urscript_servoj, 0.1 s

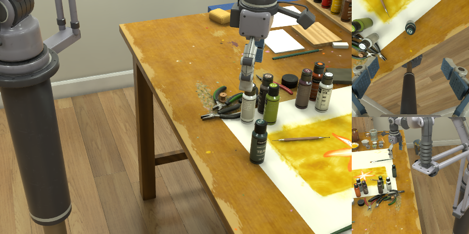R joints -9 30 113 0 90 0, 515 84 209, 0 0 -100, 16 -99 0, 106. Camera 755 -719 695, -37 73 -58, 89 45 0
servoj([-0.1627, 0.5295, 1.9750, -0.0018, 1.5721, 0.0003])
rq_move(1)

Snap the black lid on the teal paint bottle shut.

halt
